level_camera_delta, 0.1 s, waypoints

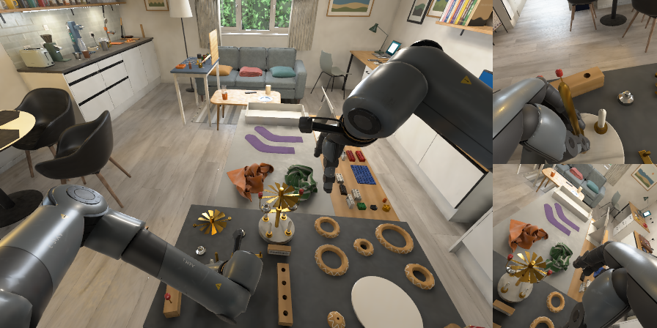R 175 307 379, 0 100 0, 17 0 98, 96, tips 17 -13 122, 29 106 123, 6 107 125, -18 107 121. L -86 675 326, 13 89 43, 97 -20 12, 9, tips 19 -33 124, 24 -57 125, 6 -59 125, -14 -43 56. Base. Camera 792, 0 62 79, 100 0 0

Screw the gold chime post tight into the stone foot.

R500501501 L501499503501542499491t503463482i499517492m500519490r500500501 B500500500
